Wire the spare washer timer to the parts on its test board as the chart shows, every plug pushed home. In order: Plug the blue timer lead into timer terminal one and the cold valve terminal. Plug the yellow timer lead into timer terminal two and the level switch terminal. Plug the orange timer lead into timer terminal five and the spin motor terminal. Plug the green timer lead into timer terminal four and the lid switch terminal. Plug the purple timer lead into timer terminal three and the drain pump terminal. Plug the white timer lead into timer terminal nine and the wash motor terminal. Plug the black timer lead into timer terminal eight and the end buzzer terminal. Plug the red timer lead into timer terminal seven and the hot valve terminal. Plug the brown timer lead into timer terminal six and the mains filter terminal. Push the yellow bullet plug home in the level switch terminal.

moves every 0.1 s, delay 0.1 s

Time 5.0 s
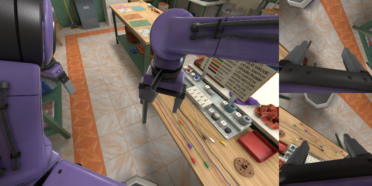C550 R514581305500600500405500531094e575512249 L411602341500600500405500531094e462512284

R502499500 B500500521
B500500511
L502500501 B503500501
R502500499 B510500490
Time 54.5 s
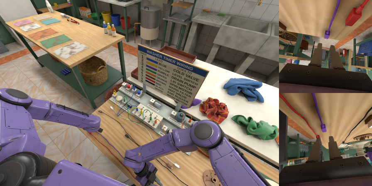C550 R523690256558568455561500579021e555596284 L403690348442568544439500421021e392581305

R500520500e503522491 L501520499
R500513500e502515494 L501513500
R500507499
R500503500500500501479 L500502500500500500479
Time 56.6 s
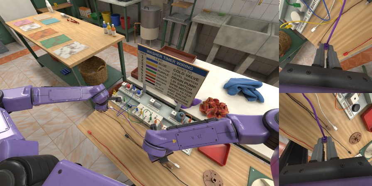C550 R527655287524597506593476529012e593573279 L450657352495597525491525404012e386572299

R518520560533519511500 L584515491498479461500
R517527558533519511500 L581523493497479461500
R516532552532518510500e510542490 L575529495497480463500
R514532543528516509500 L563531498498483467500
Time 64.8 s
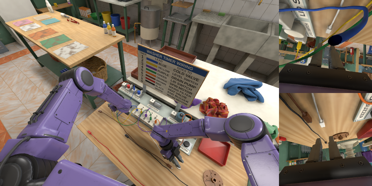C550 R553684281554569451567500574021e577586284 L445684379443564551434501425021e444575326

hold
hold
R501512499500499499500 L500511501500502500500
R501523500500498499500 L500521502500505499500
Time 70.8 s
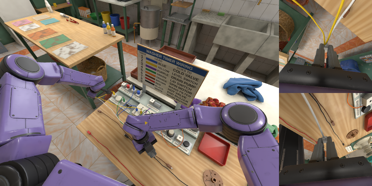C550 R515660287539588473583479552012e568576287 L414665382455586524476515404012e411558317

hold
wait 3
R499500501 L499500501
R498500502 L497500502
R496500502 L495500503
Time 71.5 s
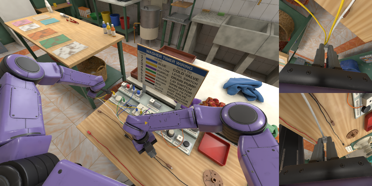C550 R515660288539588473583479552012e568576287 L414665382455586525476515404012e411558317

R496500502 L494500504
R496500503 L494500504
R496500503 L495500504
R496499503 L495500504
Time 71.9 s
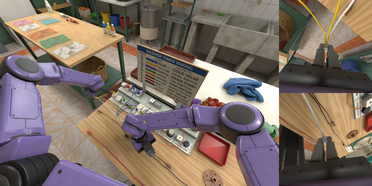C550 R514660288539588473583479552012e567576287 L412665384455586525476515404012e411559317

R496499502 L495500504
R496500503 L494501504
R496500503 L494501504
R496500503 L494501504
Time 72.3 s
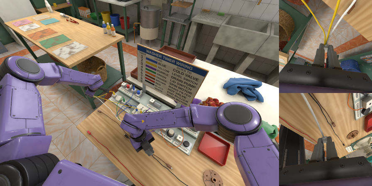C550 R512660289539588473583479552012e565576287 L411666385455586525476515404012e410560317

R496500503 L494500504
R496500503 L493500504
R496500503 L492500505501500501500
R496500503 L492501505
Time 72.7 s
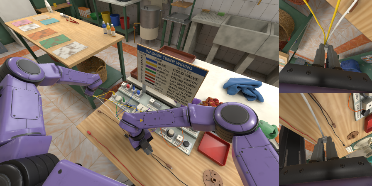C550 R511660291539588473583479552012e563576287 L409666386455586524476515404012e410561317

R495500503 L492501505
R495500503 L491501504
R495500503 L491501504
R496500503 L494501504
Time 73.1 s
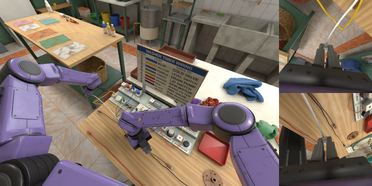C550 R510660292539588473583479552012e562577287 L406666388454585525476515404012e410562317

R497500503 L496500504
R497499503 L496499504
R497499503 L495500504
R497500502 L495500503
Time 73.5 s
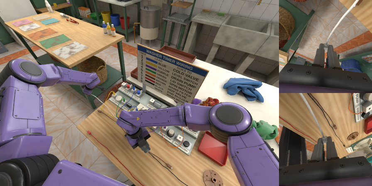C550 R508660293539588473583479552012e560577287 L404666390454585525476515404012e410563317

R498500501
hold
hold
hold
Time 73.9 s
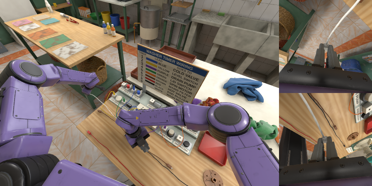C550 R508660293539588473583479552012e560577287 L403666390454585525476515404012e410563317

hold
hold
R499492502 L505490499
R498482505501501500500 L511478497
R500468510507504501500 L524464492
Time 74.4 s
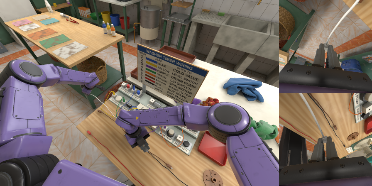C550 R507660294539588473583479552012e559577287 L404666390454585525475515404012e410563317

R504459515513508503500 L536457486
R513455523519512504500 L552457480499500500500
R524458531522514504500 L564462476498500498500
R534470538524515504500 L573471474495500490500
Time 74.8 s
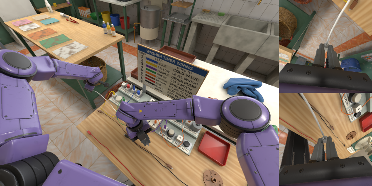C550 R509646299535592482587475542012e566568287 L416652386455585526475516404012e411552314

R541483542524516505500 L579479473492500480500
R544497544525516505500 L582487473490501473500
R545507544526516505500 L584492473489501469500
R544517543526516504500 L586499474488502468500
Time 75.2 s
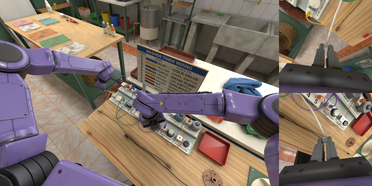C550 R522639314527596505595472516012e582562283 L442643377472594519478513403012e411547313

R543523542526516505500 L588503476488502467500
R541529541526517505500e529527488 L588509477488502467500
R539532540527517505500e524529489 L587513479488501467500
R536536539526516505500e517532492 L586517480488501467500
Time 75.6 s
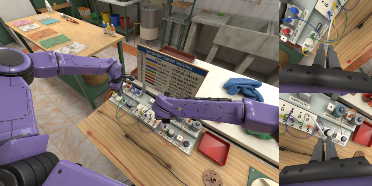C550 R537646329525592530597478487012e595568278 L474644368510599505479507402012e411553315

R533538537526515504500 L583520483489501468500
R527536532523514504500 L573521486490501471500
R520532526519512503500 L560520489492501476500
R513525518514508503500 L543517492494500482500
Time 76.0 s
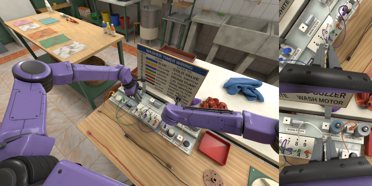C550 R550658343528581552592491463012e600578275 L503650362546588491479501402012e416567321

R508519512510505502500 L529513495497500487500
L515508497498499492500
R501504502503501500500
hold
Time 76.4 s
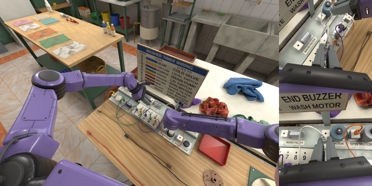C550 R554665348531574560589500455012e599585275 L515655359561578486479499402012e420577322

L500501500500500500500
hold
R499498499 L499499498
R497490495 L496495490500500499500
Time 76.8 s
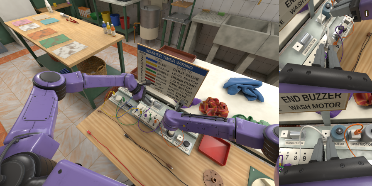C550 R554666348531573561589500455012e599585275 L516655359562578486479499402012e420578322

R493480488 L491490478500500497500
R487472474500501500500 L486489461499500496500e468491487
R481469461 L483491448499500494500e462490483
R478474450 L483495439499501494500e460494479
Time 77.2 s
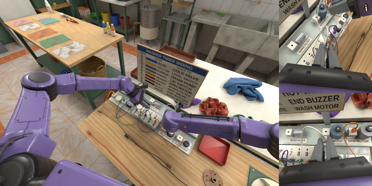C550 R550660342531573561589501454012e600582274 L512653350564575486479500402012e413577319

R478482445 L484499436498501493500e463501478
R478488443 L487502437498501493500
R480495445 L490505441498500493500
R487504461 L496510463498500494500
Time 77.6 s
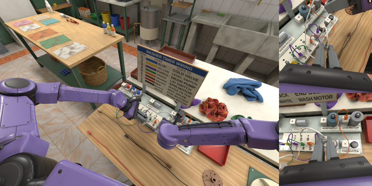C550 R542653323531573561589501454012e600575275 L507654328570570485479501402012e400576312

R497510485 L503512491498500494500
R508514517 L509511526
R516514542 L511507549
R520514556 L510501562500500499500
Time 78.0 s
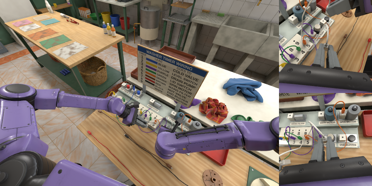C550 R542656320532573561589500454012e598576277 L508657327575565484479500402012e397581310

R522514557 L507499564
R521516554 L503497562
R520518548 L501497557
R517519536 L499498546
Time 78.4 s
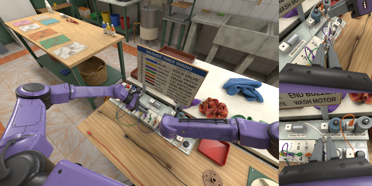C550 R549662340532573560589500454012e599581275 L510657349575564483478500402012e405585315

R513516525 L499499533
R507510513 L499499518
hold
L500499501
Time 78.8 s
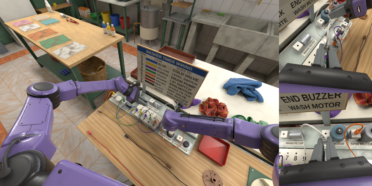C550 R553667348531573561589500454012e598586275 L510657360575564484479500402012e411586318

hold
hold
hold
hold
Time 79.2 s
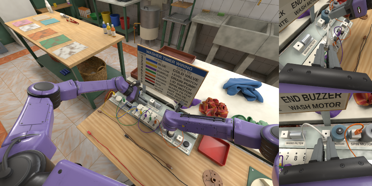C550 R553667348531573561589500454012e598586275 L510656361575564484479500402012e412586318

hold
hold
hold
hold
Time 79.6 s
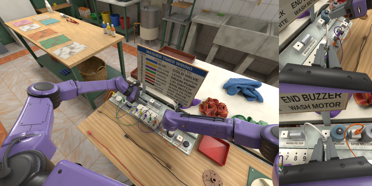C550 R554667348531573561589500454012e598586275 L510656361575564484479500402012e412586318

R503502505 L517501496
R506504511 L534504492
R508507514 L546510489
R509508514 L544518490
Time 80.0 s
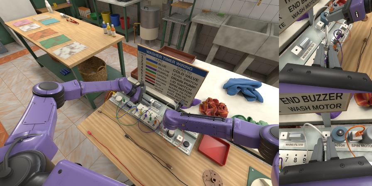C550 R555668351532573561589500454012e598587276 L517657359575564483478500402012e415587320

R508509513 L532531493
R506508512 L518541496
R504509509 L506545498e519525497
R502508506 L501543500
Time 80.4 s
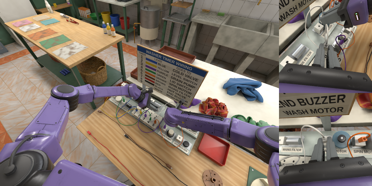C550 R557671356531573561589500454012e596589276 L528669356575564483478500402012e426594321

R502508504 L500535500
R501507502 L500526500
R501505501500500499500 L500515499
hold
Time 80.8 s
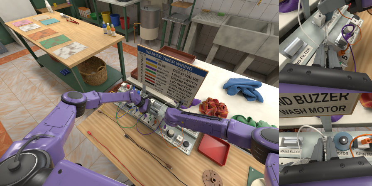C550 R558674357531573561589500454012e595591276 L528681356575564484479500402012e431601320

hold
hold
hold
R500488500501500501500 L500489499499500500500
R500476499 L500475499
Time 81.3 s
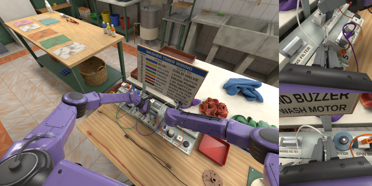C550 R558675357532573561589499454012e595592276 L528682356575564484479500402012e432603320

R500459499 L499456501
R499448496 L498443501
R499442491 L499436497
R501444483 L500436491e479459503
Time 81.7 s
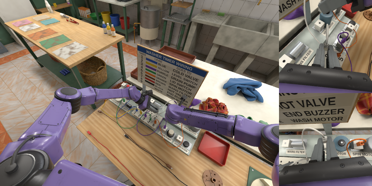C550 R558662357531572561589501454012e599584275 L528669357575564484479500402012e426595321

R505452471 L503441480e481461501
R509462459 L507448468e483464499
R510476448 L509461454e484470497
R508488442 L508474445
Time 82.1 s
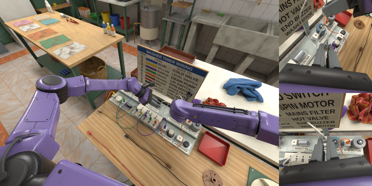C550 R559644347531572562589501454012e607572270 L529647351575564484479500402012e419581322

R504500440 L504491439
R498509441 L499505438
R492519445 L495519441
R489527453 L492529451
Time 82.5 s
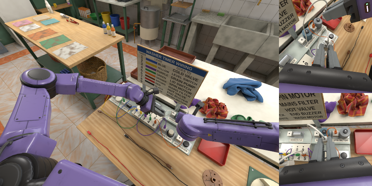C550 R561642327531572562589501454012e614568262 L530642330575564484479500402012e414573321

R490531483 L494537479
R494530517 L498540511
R498523545 L502531541e504537500
R500516556 L503520557e507531500
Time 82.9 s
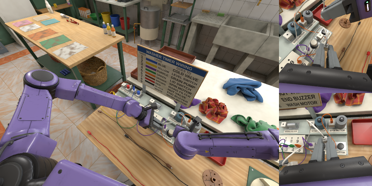C549 R558652319532572561589500454012e612573266 L529654320575564483479500402012e415577321

R501509560 L502510564e511524501
R502508560 L501508563e516521502
R502513558 L499517558e521523502
R501520555 L498530550
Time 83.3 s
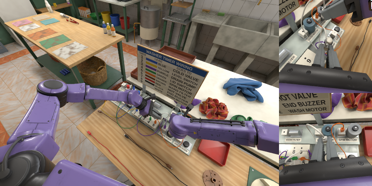C550 R558657339532573561589500454012e606578270 L529660341575564483478499402012e419587321

R500531544 L497544536
R500539530 L496550522
R500536515 L497544509
R500528505 L499533502
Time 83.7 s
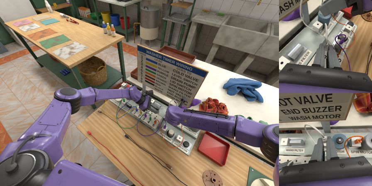C550 R558667355532573561589500454012e598587275 L529673355575564483478499402012e428598320

R500515501 L500518499
R501507500
hold
R500500500
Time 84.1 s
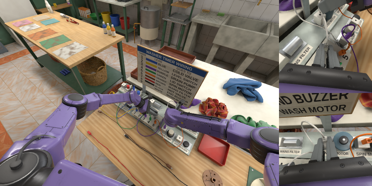C550 R558675357531573561589500454012e595592276 L528682357575564483479500402012e431604319

hold
R500500500 L500501500500500500500
R500501500 L499501500500500499500
R500503500 L499503500
R500505500 L499505500500500499500
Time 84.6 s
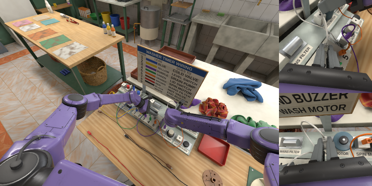C550 R558675357531573561589500454012e595592276 L528682357576563483479500402012e431604319

R500507500 L499508500
R500510500 L500511499
R500512500 L500515499
R500516500 L500520499
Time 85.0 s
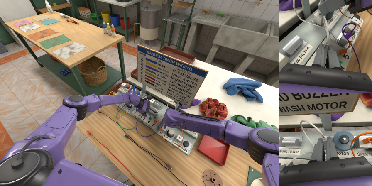C550 R558677358532572562589501454012e594593276 L528683357577562483479500402012e432606319

R500518500 L500525499
R500518500 L500524499
R500514500 L500521499
R500508500 L500511499
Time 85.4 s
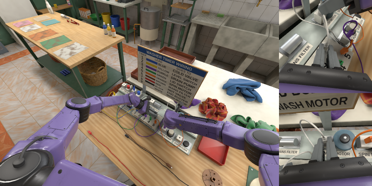C549 R559679359533570563589500454012e593596278 L528685359578561484479501402012e435609319

R500502500 L500502499
R500501500 L500501499
R500500500 L500500499
hold
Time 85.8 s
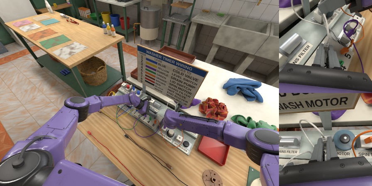C550 R558678357532572562589500454012e594594276 L528685357576562483479500402012e433607318

hold
hold
R500500499500500500510 L500500499499500500510
R500500499500500500506 L500500499499500500506
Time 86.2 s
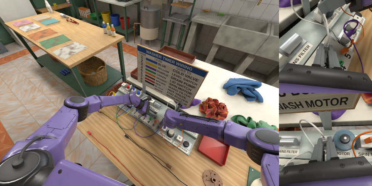C550 R558678357531572561589500454014e594594276 L528685357576563484479500402013e432607318

hold
hold
R500498499 L499499500
R498486495 L493487501
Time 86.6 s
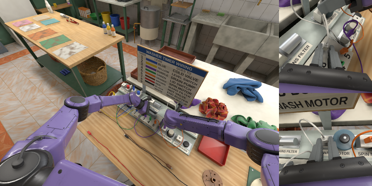C550 R558679357531572561589500454018e594594276 L528685356576563483479499402017e433607318

R495473490 L487475503
R495469485 L484471503
R498472480499500500500 L484475500501500501500
R505478466494496499500 L481480498504502508500e483470507
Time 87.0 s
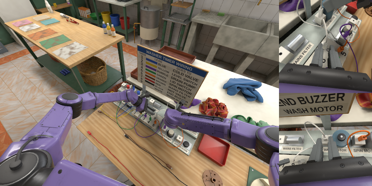C550 R557670353531572561589501454018e597589276 L524677357576563483479500402018e427602319

R512482451488492497503 L477482496508504517503
R519489436480487495500 L471486491511505524500
R524495428474483494500 L467491485512505528500
R527502424470481493500 L465497481513506530500
